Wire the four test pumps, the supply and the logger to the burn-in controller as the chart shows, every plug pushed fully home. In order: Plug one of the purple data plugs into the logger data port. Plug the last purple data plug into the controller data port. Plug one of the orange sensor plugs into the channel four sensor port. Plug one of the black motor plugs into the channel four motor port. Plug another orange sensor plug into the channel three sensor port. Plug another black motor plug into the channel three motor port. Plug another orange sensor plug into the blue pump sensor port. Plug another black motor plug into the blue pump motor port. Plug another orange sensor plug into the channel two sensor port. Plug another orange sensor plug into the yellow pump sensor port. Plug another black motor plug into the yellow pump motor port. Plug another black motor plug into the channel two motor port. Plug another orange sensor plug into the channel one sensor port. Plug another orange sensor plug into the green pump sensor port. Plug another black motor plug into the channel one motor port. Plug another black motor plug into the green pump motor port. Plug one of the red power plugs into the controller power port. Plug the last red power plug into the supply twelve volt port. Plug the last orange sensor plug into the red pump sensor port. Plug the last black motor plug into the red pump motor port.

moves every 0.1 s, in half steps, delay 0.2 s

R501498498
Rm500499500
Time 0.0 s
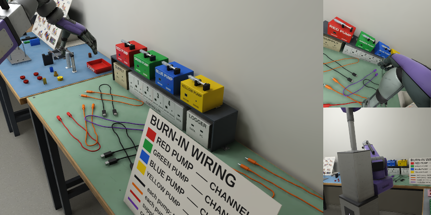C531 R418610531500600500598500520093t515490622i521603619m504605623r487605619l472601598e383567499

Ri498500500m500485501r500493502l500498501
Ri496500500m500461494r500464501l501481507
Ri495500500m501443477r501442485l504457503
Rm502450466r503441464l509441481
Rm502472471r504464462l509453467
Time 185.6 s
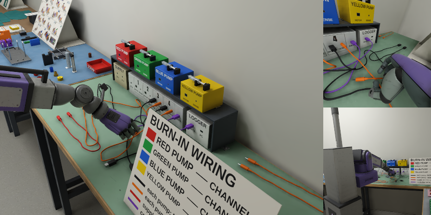C531 R463675495524588540586500449007t517530604i518566605m506537587r492532578l482533570e406624473

R506496496501484503500
R511494496501474503500
R512492497502466501500
R514490498502462501500
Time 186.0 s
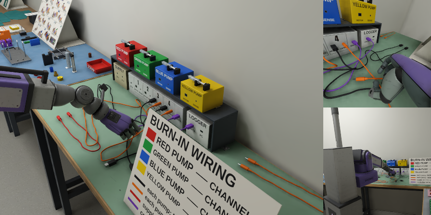C531 R464675495521588542589501454007t517530604i518566605m506537587r492532578l482533570e407623471

R516486499501462498500
R517486501501464498500
R517490501501466498500
R513504502501474498500
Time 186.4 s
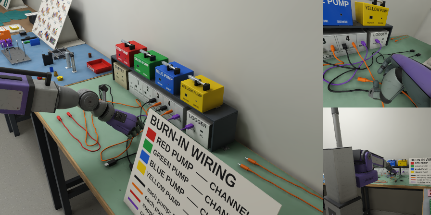C531 R467673495509588546598501479007t517530604i518566605m506537587r492532578l482533570e414622463

R507516499501484498500
R503516499501492498500
hold
hold
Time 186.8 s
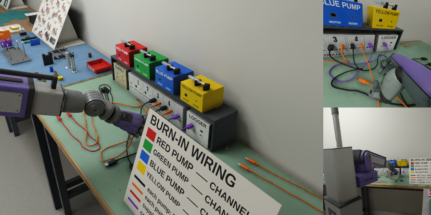C531 R469674496503588547600500494007t517530604i518566605m506537587r492532578l482533570e418623461

hold
R499512517500502500500
R501530536500504500500
R500544547499504502500
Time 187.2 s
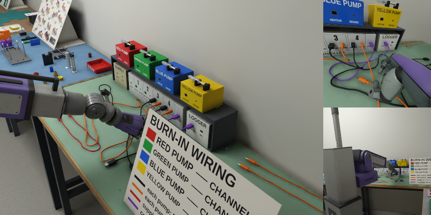C531 R469675496503588547600500495007t517530604i518566605m506537587r492532578l482533570e418624460

R501550540500504500500
R500546524
R498536508500502500500
R498520499
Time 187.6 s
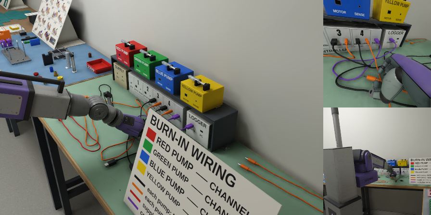C531 R469683503503588547600500493007t517530604i518566605m506537587r492532578l482533570e419631468

Rt501500500
Rt500502500i499501501
Rt500504500
Rt500504500
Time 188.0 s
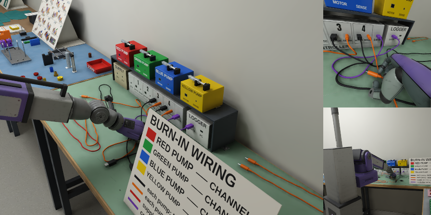C531 R469687505504588547600500492007t517530604i518566604m506537587r492532578l482533570e419634470

Rt500504500i499502502
Rt500504500
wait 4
Rt500501499i499499501m500499500r500499499
Rt500504497i500496499m500498497r500499496l501499497
Rt501507496i501492498m500498496l501499496
Rt501508497i501492498m500498496r500499496l502499496
Rm500498496r500499496l502500496
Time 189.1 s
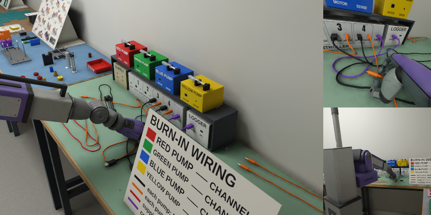C531 R469687505504588547600500492004t518532604i518567604m506536586r492531577l482532570e419634470

Rt499497502i498503502m500502504r499501503l500501504
Rt499498503
Rt499499503
Rt499501501r500500501
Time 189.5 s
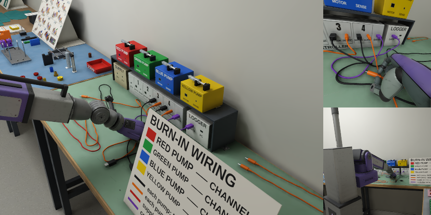C531 R470687505504588547600500492000t519538601i519565603m506534582r492531574l483532566e419635470

Rt499502501i499502502
Ri499502502
Ri499502502
Ri499502502
Ri499502502
hold
Rt499499500
Rt500499498i500499501m500499499r500499498l501500500
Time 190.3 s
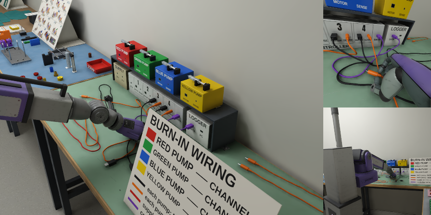C531 R469687505504588547600500492000t518539604i518567603m506536587r491532578l482532570e419634470

Rt500503497i500495500m500498496r500499496l501499497
Rt500505496i500493498m500498496r500499496l501499496
Rm500498496r500499496l502499496
Rt499497503i499503503m500502503r500500502l500501504
Rt499494503i499501502m500502504
Rt500498501i500498501m500501501r500500499l500501502
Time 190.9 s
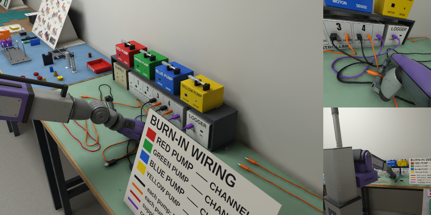C531 R470687505504588547600500492000t518542600i518565602m506534583r491531575l483531566e419635470

Rt500503498i500494499m500498496r500499496l501500497
Rt499498502i499503503m500500501r500501500l500501501
Rt499501502r500501502
hold
Rt499500501i499503502
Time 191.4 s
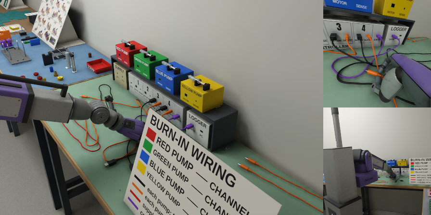C531 R469687505504588547600500492000t518540602i519566603m507535585r491531577l482532568e419635470

Ri499502502l500500501
hold
Rt499498501
Rt500498499i500499501m500500499r500499498l501500499
Rt500502497i500495499m500498496r500499496l501499496
Rt500504496i500493498m500498496r500499496l502499496
Rm500498496r500499496l502499496
Rt500503499m500498496r500499496l502500496
Rt500500501i500496500m500498496r500499496l501499496
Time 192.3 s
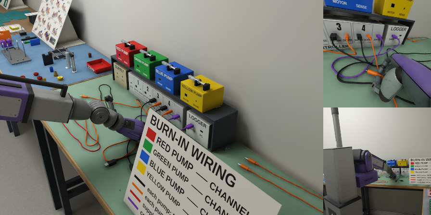C531 R470687505504588547600500492000t518542601i519566603m507534583r492531575l483531567e419635470

Rt500497503i500499502m500499496r500499496l500500497
Rr500499496
Rt500498501i500498501m500501498r500500497l500501501
Rt500500499i500497500l500500501
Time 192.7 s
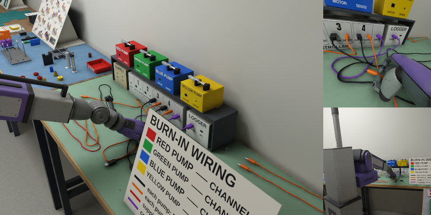C531 R470687505504588547600500492000t518543601i519565602m507532579r492530571l483531562e419635470

Rt500501499i500496500m500501499r500500498
Rt499498502i499503502m500503510r499502508l499501509
Rt499500503
Rt499500502
hold
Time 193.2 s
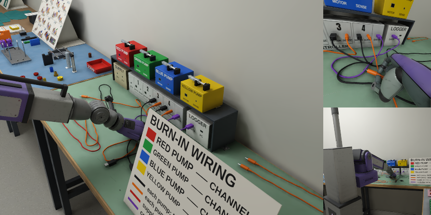C531 R470687505504588547600500492000t519542602i519565603m507534579r492530572l482531564e419635470

Rt499499501
Ri498503502
R498490499t500496500i499500502
R498466499t500500498i500497500m500499497r501499496l501500498
R504440500502510501500t501504496i501493498m500498496l502499496
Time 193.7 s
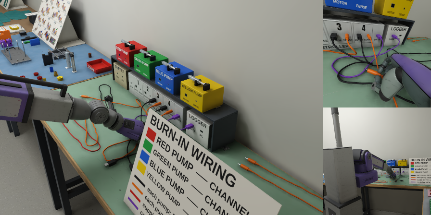C531 R469687505504588547600500492000t518543603i519567603m507536587r491532578l482532570e419635470

R513424504504522500500t500506496i501493497m500498496r500499496
R519418511506534501500t499495503i499502502m500500499r500499500l501500500
R524418516507538499500t499495504i499501502m499502504r500501503l499502505
R520418518507540499500t499497503i500497501
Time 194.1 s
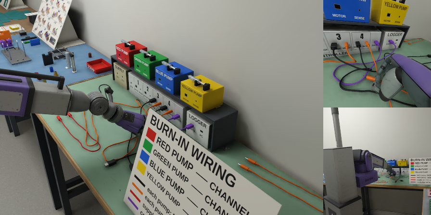C531 R471676506508588548598501483000t518545600i519561602m507534583r492531575l483531566e418623473

R515434516505534498500t500501501i501496500
R507464508t500503501i501496500m500501501l500500501
R502488501t500502500i500496499
Rt500501500i500495499
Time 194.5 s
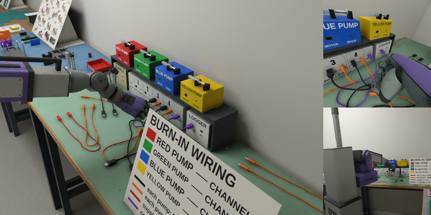C531 R475662509519586548592501461000t517541604i519560604m506536586r492532578l482533571e418615480

R499498497t500497500i499500500
R497504492497496501500t500495500i500501500
R496514485496488500500t500497500
R492528476493480501500t500495500i500504501
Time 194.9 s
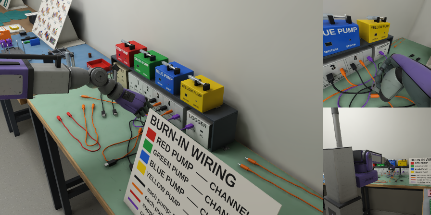C531 R475661509520586547591501459000t518541604i519557604m506536587r492532578l482532571e418614480

R488540470492472503500t500498500i500501500
R485544466489468504500t500496500i499503501
R485542466488468501500i499501500
R487534472491472500500t500496500i499504501
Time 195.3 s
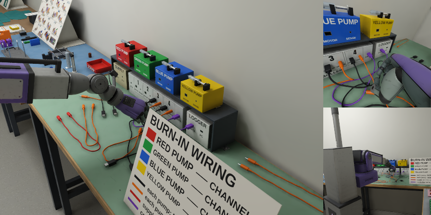C531 R473668505512588545596501473000t517537604i519559604m506537587r492532578l482532571e418618473

R491526478493480501500t500495500i499506501
R495514487496488500500
Rt500497500
R499500497
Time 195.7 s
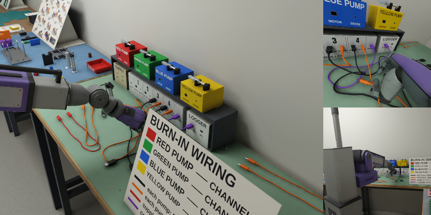C531 R471674500505591542599500489002t518532604i518563605m506537587r492532578l482532571e419622468

hold
hold
R501506507495500502500
R502516519487498505500t500501500i500499500
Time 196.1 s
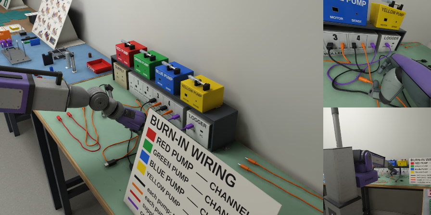C531 R471675499504591541600499491007t518530604i518566605m506537587r492532578l482532571e419623468

R505526531480496506500t500503499i501497499m500499499r500499499l501500499
R505532536478494505500t500501500i500499500m500499500r499500500l501500500
R505538531482494505500t500502499i500498499
R501540521488496503500t500500501i499500500m500501500
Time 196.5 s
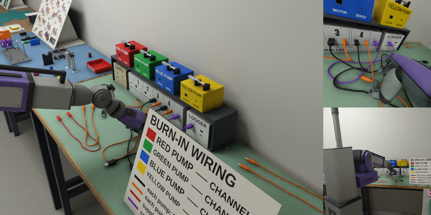C531 R471679504501595532600501492004t518531604i518564605m506536586r492531578l482532570e422625476

R500536509m500501500
R499528502i500501500
R498516499
hold
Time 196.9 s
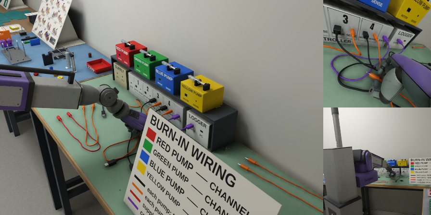C531 R472686507499597524600503495003t518532604i518564605m506536586r491532578l482532570e424629481

Rt500503500i500497501
Rt500505500
Ri500496500
Ri500496500
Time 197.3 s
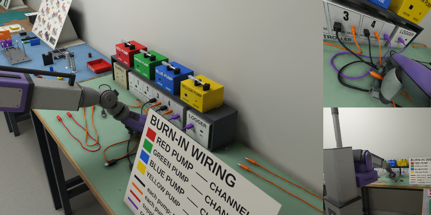C531 R472687507499597524600502495003t518532604i518563604m506537587r491532578l482532570e424630481

Ri501496500
Ri501496499
Rt499501500i500499500
Rt499503498i500496498m500499499r500499498l501500499
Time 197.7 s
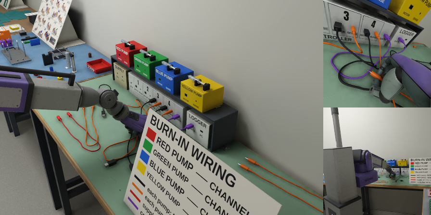C531 R471687507499597524600503495000t518534604i519560604m506537587r491532578l482532570e424630481

Rt500507497i501493496m500498496r501499496l501499497
Rt501509496i502491495l502499496
Rm500498496r500499496l502499496
Rm500498496r500499496l502500496
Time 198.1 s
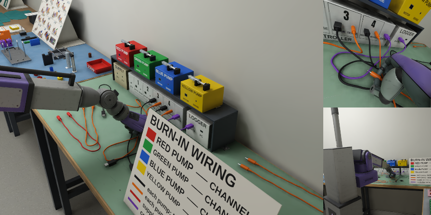C531 R472688507499597524600503495000t518536603i519558603m506536585r491531577l482532569e424630481

Rm500498496r500499496l501499496
Rt500508496i501491495m500499496r500499496l501499496
Rm501499496r500499496l501499496
Rt500508496m501499496r500499496
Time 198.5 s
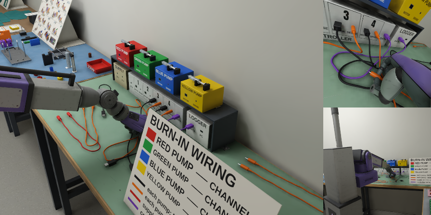C531 R471688507499597524600503495000t519537603i520558603m506533580r492530572l483531563e424630481

Rm500499496r500499496l500501498
R502500496m500499496r500499496
R500484482
R499462471500502500500m500500497r500500497l500501499
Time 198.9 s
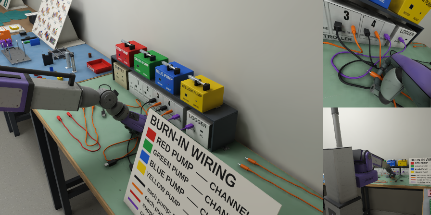C531 R471688507499597524600503495000t518537603i519558603m507532575r492529568l484530559e424630481

R500436473503512499500t501507497i502492496r500500497
R505422489503524499500t500504498i501494497m500501498l500500499
R512422508504534497500r500501498l501500500
R517428519506540496500t500505497
